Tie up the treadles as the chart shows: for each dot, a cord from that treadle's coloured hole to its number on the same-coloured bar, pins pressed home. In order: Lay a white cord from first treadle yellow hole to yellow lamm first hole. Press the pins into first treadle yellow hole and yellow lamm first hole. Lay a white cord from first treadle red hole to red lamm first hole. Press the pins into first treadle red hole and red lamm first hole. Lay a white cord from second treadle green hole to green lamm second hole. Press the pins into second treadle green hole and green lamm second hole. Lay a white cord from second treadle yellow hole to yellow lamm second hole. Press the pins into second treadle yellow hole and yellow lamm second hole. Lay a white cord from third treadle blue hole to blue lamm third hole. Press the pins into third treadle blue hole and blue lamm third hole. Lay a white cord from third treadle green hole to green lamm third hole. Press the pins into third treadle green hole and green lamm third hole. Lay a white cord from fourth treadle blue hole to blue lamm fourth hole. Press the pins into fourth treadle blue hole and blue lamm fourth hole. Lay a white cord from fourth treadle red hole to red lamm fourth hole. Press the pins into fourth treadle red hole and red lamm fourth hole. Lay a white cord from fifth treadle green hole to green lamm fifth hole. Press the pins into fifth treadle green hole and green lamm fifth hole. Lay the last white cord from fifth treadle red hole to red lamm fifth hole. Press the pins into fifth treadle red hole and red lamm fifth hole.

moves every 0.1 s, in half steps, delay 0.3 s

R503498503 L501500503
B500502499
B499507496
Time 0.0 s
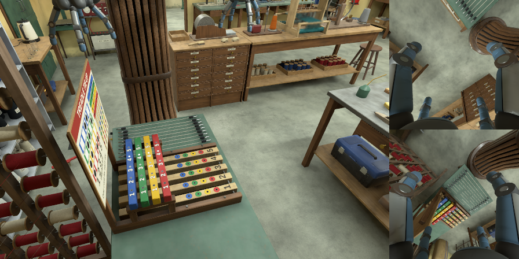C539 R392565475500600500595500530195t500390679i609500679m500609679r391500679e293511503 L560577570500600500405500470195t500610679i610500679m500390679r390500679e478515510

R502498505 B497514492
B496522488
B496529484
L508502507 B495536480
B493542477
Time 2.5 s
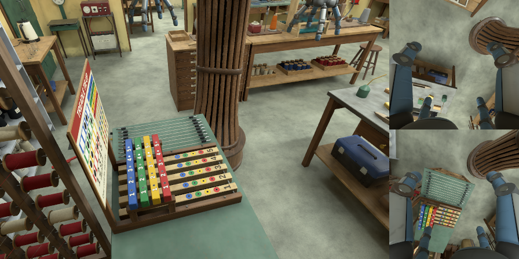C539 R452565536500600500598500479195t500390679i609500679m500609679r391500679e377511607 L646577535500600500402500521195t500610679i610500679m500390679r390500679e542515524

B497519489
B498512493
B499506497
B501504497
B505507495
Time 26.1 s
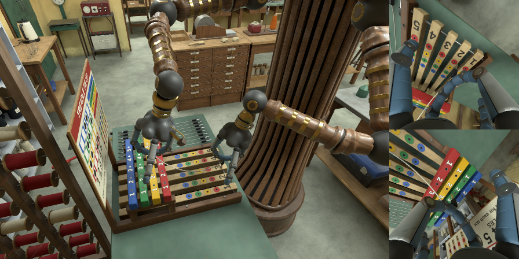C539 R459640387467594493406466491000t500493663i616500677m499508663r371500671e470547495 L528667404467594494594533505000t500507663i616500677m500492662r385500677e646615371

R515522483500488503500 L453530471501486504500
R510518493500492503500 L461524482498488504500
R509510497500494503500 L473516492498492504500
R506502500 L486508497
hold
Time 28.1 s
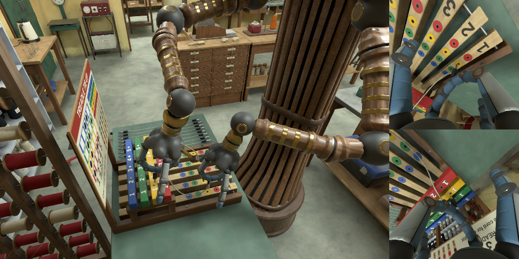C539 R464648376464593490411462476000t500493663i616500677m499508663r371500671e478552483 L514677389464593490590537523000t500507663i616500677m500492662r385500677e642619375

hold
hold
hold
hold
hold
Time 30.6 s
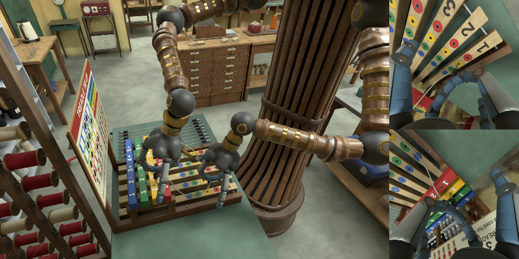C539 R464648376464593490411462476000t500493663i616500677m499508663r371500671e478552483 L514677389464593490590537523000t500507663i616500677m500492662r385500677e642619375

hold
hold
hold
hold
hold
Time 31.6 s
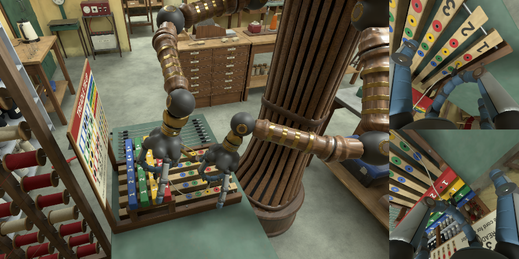C539 R464648376464593490411462476000t500493663i616500677m499508663r371500671e478552483 L514678389464593490590537523000t500507663i616500677m500492662r385500677e642619375

R491508505 L494510497
R491508505 L493508496
R491508505 L496508496
R500508506 L501510501
R508508503e507502490 L507508507
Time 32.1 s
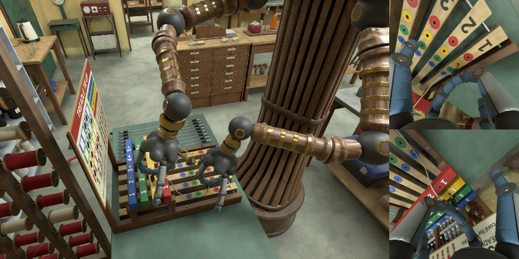C539 R461651376464593490410462476000t500493663i616500677m499508663r371500671e478554483 L512681387464593490590537523000t500507663i616500677m500492662r385500677e641619375

R508504503e506500494
hold
hold
hold
hold
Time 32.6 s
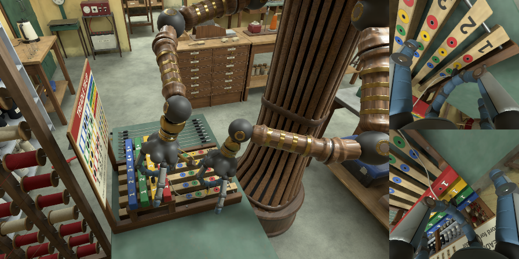C539 R462653376463593490411462476000t500493663i616500677m499508663r371500671e479555483 L513683387464593490590538523000t500507663i616500677m500492662r385500677e641620376

hold
R503506503 L503506503
R501516501 L503516503e499500501
R501526501 L503528503e498504504
R500538503 L500538503e497508508
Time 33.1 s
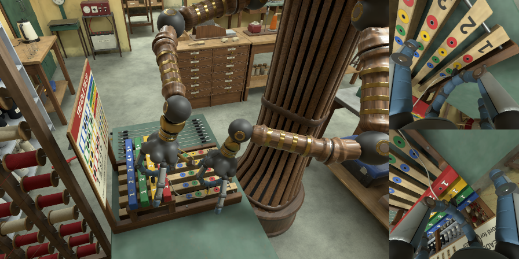C539 R462654376464593490411462476000t500493663i616500677m499508663r371500671e478555483 L513683387464593490590537523000t500507663i616500677m500492662r385500677e641620376

R499542501 L497540503e496510510
R497544500 L497536503501500499500e494510508
R497542500501498499500t500511492 L496532504e496508507
Rm501480488 Lm500519486
hold
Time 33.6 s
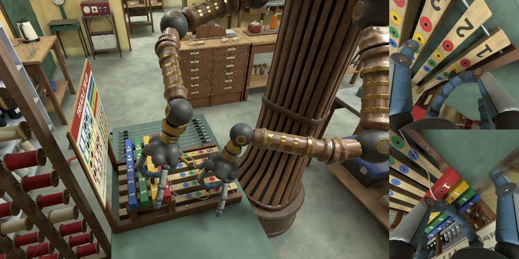C539 R462657377463592490411461477000t500495660i616500677m499510660r371500671e480557482 L514688387463592490589538523000t500506661i616500677m500491661r385500677e642621377

hold
hold
hold
R500510497
R499490496
R499476496
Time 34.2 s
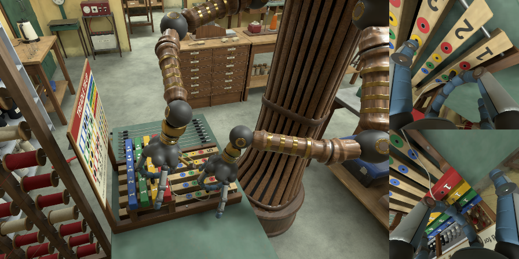C539 R462658377463592489411461476000t500495660i616500677m499510660r371500671e480558482 L514690387463593490590538523000t500506662i616500677m500491661r385500677e642621378

R502468496
R503476492t500513489m501481484
R503494494
R500506497t500511490m501483486e509502489
R500514503e507504490
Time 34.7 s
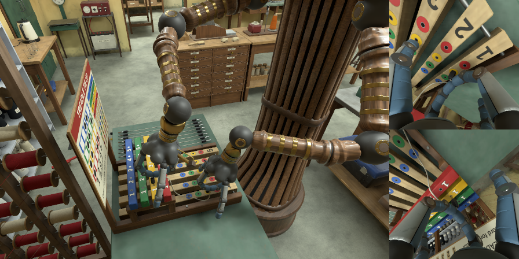C539 R462653376463593490411462475000t500493663i616500677m499508663r371500671e479556482 L514690387464593491590538524000t500506661i616500677m500491661r385500677e642622378

R500510508
R500508511t500512490m501482485
R498514510t500513489m501481484
R498518507
R498528504
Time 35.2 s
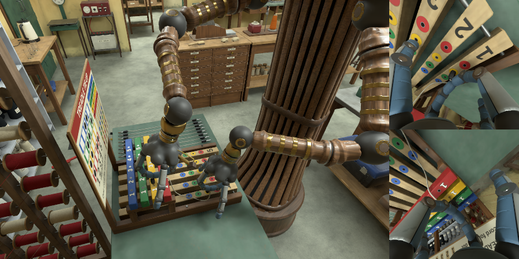C539 R462654375463592490411462476000t500493663i616500677m499508663r371500671e479555481 L514690387463593490590538524000t500506662i616500677m500491661r385500677e642621378

R498540504
R498542504
R497546503t500511493 L494512506
Rm501480488
R496538498
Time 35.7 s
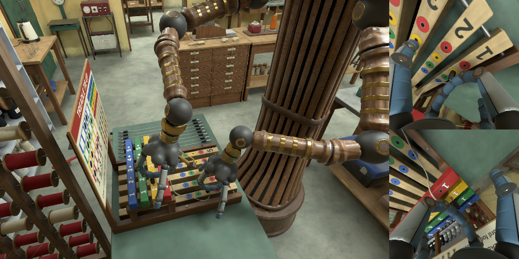C539 R462656376463592489411461476000t500495660i616500677m499510660r371500671e479557482 L514690387463593490590538524000t500506662i616500677m500491661r385500677e642621378

hold
hold
R499510496
R499492496e502490496
R497478494e500482494
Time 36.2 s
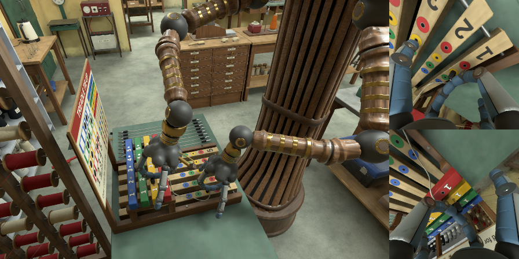C539 R462658377463592489411461476000t500495660i616500677m499510660r371500671e480559482 L514690387464593490590538523000t500506662i616500677m500491661r385500677e642621378

R499470493t500512489m501480484
R500476489t500513488m501480483
R499494490
R499504496t500510492i499500500m501485488
R500508500t500509492
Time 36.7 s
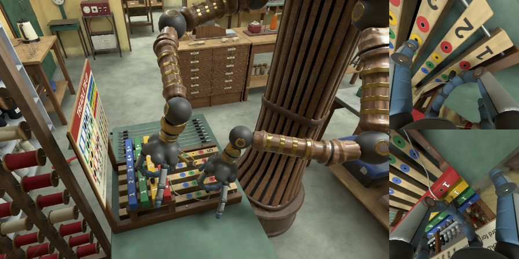C539 R462654376463593490411462475000t500494663i616500677m499508663r371500671e479555482 L514690387464593491590538523000t500506661i616500677m500491661r385500677e642622378

R500512503t500511491m501484487
R500514503t500512490i501500500m501482485
Rt500513489m501480483
R500512503
hold
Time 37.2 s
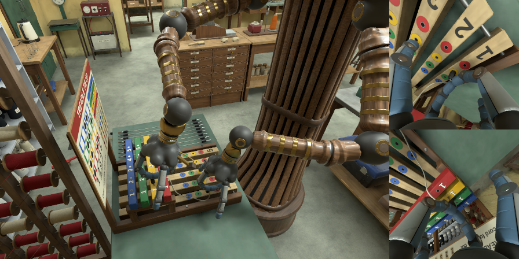C539 R462654374463592490411462476000t500494663i614500677m499509663r371500671e480556481 L514690387464593490590538524000t500506662i616500677m500491661r385500677e642622378

hold
R501512507
R501512510
R500514511
R500514511
R501516510
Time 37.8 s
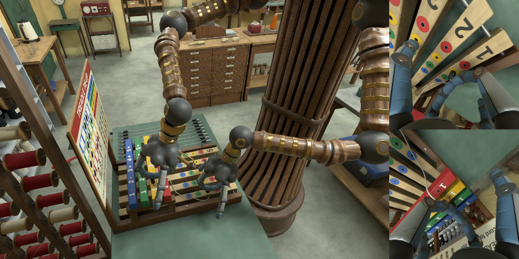C539 R462654375463592490411462476000t500494663i616500677m499509663r371500671e480556481 L514690387463593490590538524000t500506662i616500677m500491661r385500677e642622378

R500518506
hold
hold
R501518504
R501528504
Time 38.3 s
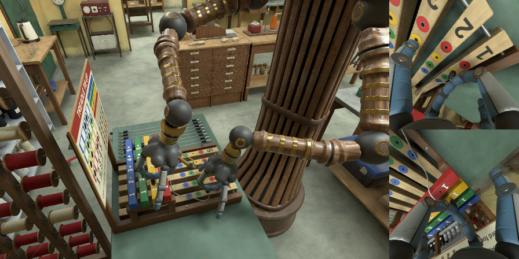C539 R462656376463592490411462476000t500494663i616500677m499509663r371500671e480557482 L514690387464593490590538524000t500506662i616500677m500491661r385500677e642622378

R501532504e510516490
R497528503
R499518501
hold
hold
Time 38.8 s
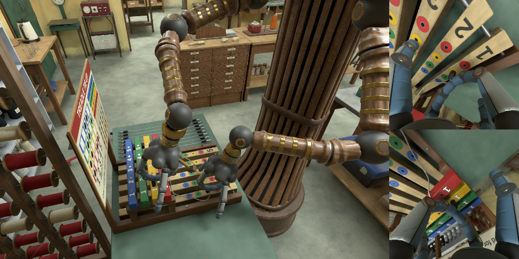C539 R462660376463592490411462476000t500494662i616500677m499509662r371500671e480559481 L514690387464593490590538524000t500506662i616500677m500491661r385500677e642622378

R500514503t500510491i503500499m501482486r498500499 L496510507t500490492i503500499m500517488r497500499
R498510504t500502496i514500492m501492493r495500496 L496506507t500498496i513500493m500507494r486500493
R501498507t500493499i521500488m501504499r486500489 L497494508t500507500i521500488m500496500r474500484
R503484511t500490501i521500487m501508501r488500491 L500482514t500510501i526500483m500492501r478500486
R504464521500502500500t500490502i519500487m501509502r489500491 L505462523500502500500t500510502i519500486m500491503r484500489
R506448536499506499500m500506502r493500494e478470526 L509448536497504500500t500506501m500494502r490500492
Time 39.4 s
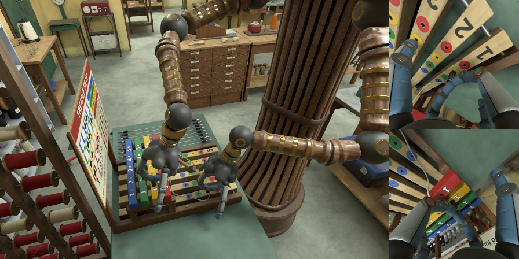C539 R462660376463592490411462476000t500494662i619500675m499509662r370500670e480559481 L514690387464593490590538524000t500507662i619500675m500491661r381500676e642621378

R501450557499510496500t500498500e471470539 L507450557497510497500t500501500m500498501
R493462573499516496500i502500498r496500496e466478557 L501460576497516494500t500499500r498500498
R481478590496522493500t500501500i502500498r498500498e463490566 L492472590496522493500r498500498
R474490600496528490500e463496580 L486486604496526493500i501500500
R468496608496530490500i503500497r497500497e465504585 L484496614496530490500
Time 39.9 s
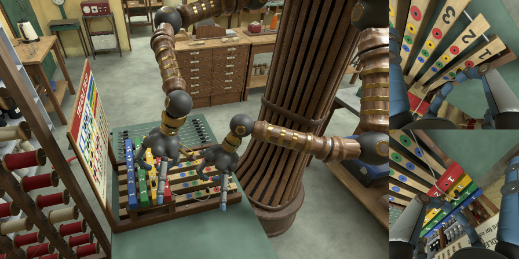C539 R462651383464593491409463480015t500482663i644500659m500517663r356500660e474552489 L514680395464593491591537519015t500518663i645500658m500483663r355500659e641620376

R469500612496532490500e468504594 L483498618496532490500
R469502615496532490500e474510594 L484498617495532491500
R469500612496532490500e479512597 L486498618495532491500
R469500612496532490500e483506599 L484500617495530491500
R469502612497532489500e489508596 L486500616496530490500e409486535
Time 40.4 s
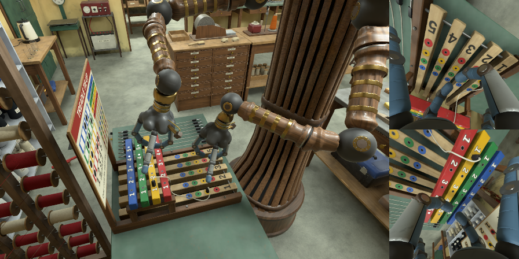C539 R456648410469595495405469505014t500483663i644500660m500517663r357500660e464550514 L511676424470595496595530494014t500517663i647500657m500483663r356500659e624618378

R470502611497532489500e496510598 L484500617497532491500e410482542
R470502608496532490500e500510596 L484500614496532493500e412482550
R469508607496532490500e506514594 L486504616496532493500e414484557
R469516604496532490500e511518589 L484506614496532493500e415482564
R468532600497532491500e516526581 L483514610497532491500e419482572
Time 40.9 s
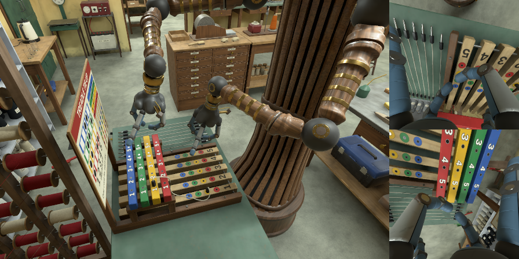C539 R447648441477597498409479535014t500483663i643500660m500517663r357500660e459552544 L506676456478597498591520464014t500517663i646500657m500483663r356500659e599614387

R465546594497532491500e519534573 L483522610497530491500e426482579
R462556588495532491500e521540566 L482526608496530493500e430482586
R461562587495532491500e524544560 L480530607496532493500e435480592
R460564585495532491500e527546552 L480532604496532493500e442480596
R458566581496530493500e526546542 L482530597497532494500e449478598
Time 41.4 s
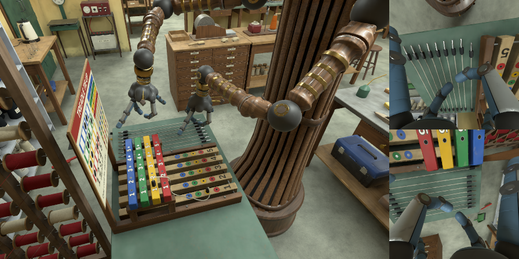C539 R437655470486599500423489562014t500483663i643500660m500517663r357500660e463557570 L501680488486599499577510437014t500517663i646500657m500483663r356500659e576609407

R453570572496530493500e522548526 L484528584497530494500e458478592
R445572561496530493500e518552508 L484530570496530493500
R437574547496532493500e513554488 L483530552497532494500
R434576535496530493500e509556469 L485526536497530494500
R437572527494526494500e504550458 L488524525497526494500
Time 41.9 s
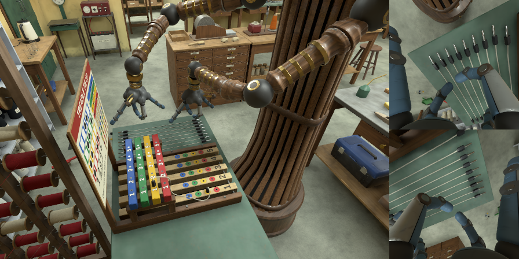C539 R425674493494600498445499583014t500483663i643500660m500517663r357500660e470569584 L496689516495600497555501417014t500517663i646500657m500483663r356500659e560603434

R446560521496524496500 L490520518497522494500
R461540515499518499500 L495514513499516496500
R479522507499510501500 L500506508499510499500
R493508501 L501502501
hold
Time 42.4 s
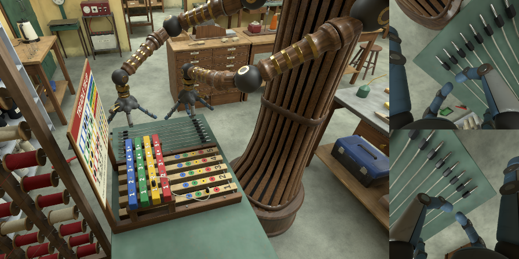C539 R407695503502600494470507595014t500483663i643500660m500517663r357500660e472582576 L492697527501600494531494405014t500517663i646500657m500483663r356500659e555598453

R503496497 L504498499501500501500
hold
R501496499500500500500
hold
hold
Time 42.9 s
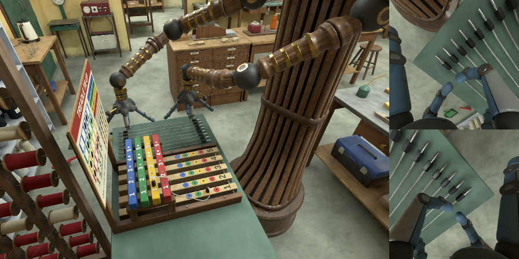C539 R404699504502600493474507596014t500483663i643500660m500517663r357500660e473585574 L491698528502600494526493404014t500517663i646500657m500483663r356500659e554598455

hold
R504496499 L504498499
R504496496 L504498496
L504498496
R504498499
hold
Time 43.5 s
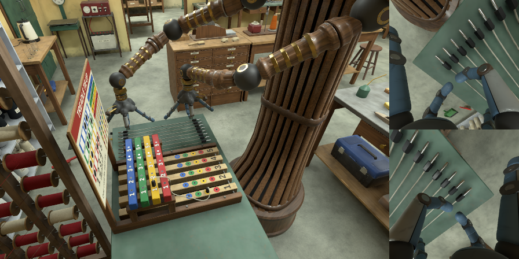C539 R404698504502600493474507596014t500483663i643500660m500517663r357500660e473585574 L491698528502600494526494404014t500517663i646500657m500483663r356500659e555598455

hold
R504506502 L506510500
R504518502 L507522499
R506530500 L507534499500502500500
R507538502 L506538500
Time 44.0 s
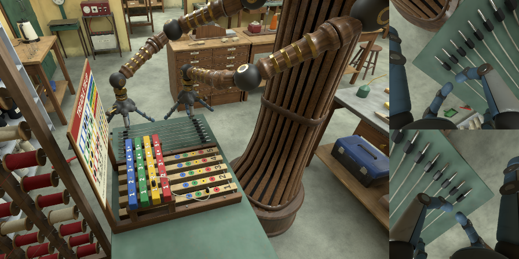C539 R404699503502600493474507596014t500483663i643500660m500517663r357500660e473585574 L491698527502600494526494404014t500517663i646500657m500483663r356500659e555598454

R506534503e502518476 L506534500
R504522502 L506524500499500501500
R504508499 L506512500
hold
hold
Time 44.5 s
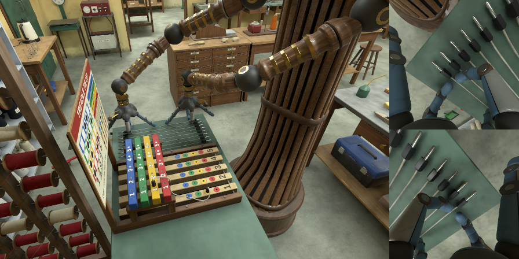C539 R404708504502600493474507596014t500483663i643500660m500517663r357500660e474589570 L492708527502600493525493404014t500517663i646500657m500483663r356500659e557602458

Rm500500501
Rt500503500i503500497m500498501r497500497 Lt500497500m500501501r498500498
Rt500505500m500495501 Lt500495500m500504501
Rt500505500m500495500 Lt500495500
Rt500505500i503500497m500495500r497500497 Lt500495500m500504501
Rt500505500m500495500 Lt500495500m500504501
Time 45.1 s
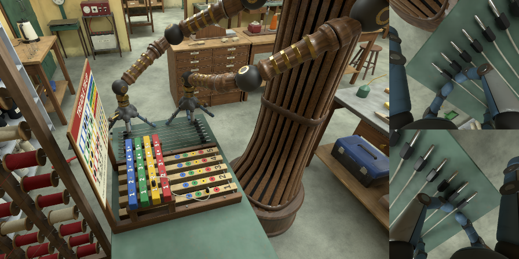C539 R405709504502600493474507596013t500484663i643500660m500516663r357500660e474590570 L493709528501600493525493404012t500516663i646500657m500484662r356500659e557602459

R503498500t500505499m500495500 Lt500495500m500504501
Rt500505500m500495501 Lt500495500m500504501
R503494500t500505500m500494502 L504496499t500495500m500505501
R504486499t500506500m500494501 L506490497t500494500m500506502
R507472499501498501500t500505496i503500497m500493495r497500497 L506476497500496500500t500496496m500506496r498500498
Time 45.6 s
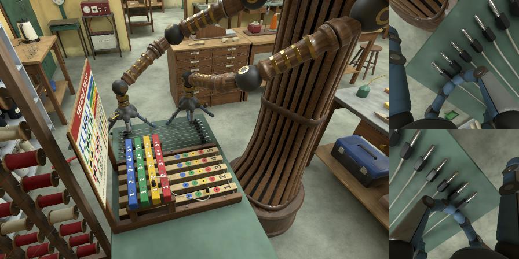C539 R405709504502600493474507596000t500491664i642500661m500509663r357500660e474590570 L493709528501600493525493404000t500508663i646500657m500490662r357500660e557602459

R513456499500494503500t500511490i500500499m500484487r500500499 L507462496501492501500t500489491i496500503m500515488r501500501
R524438496501488504500t500516485i496500503m500476480r504500503e493466534 L512452492501488504500t500484486i492500507m500522480r505500504e492488463
R534426495503480506500t500516485i494500505m500475480r506500505e493456539 L516448488503482506500t500483486i492500507m500524480r508500506
R544418494504476507500i494500504m500476480r506500504e495454541 L519444485504476507500i492500506r509500507
R550414494504472507500i496500503r504500503e496450542 L522442482504472507500i492500506r508500506
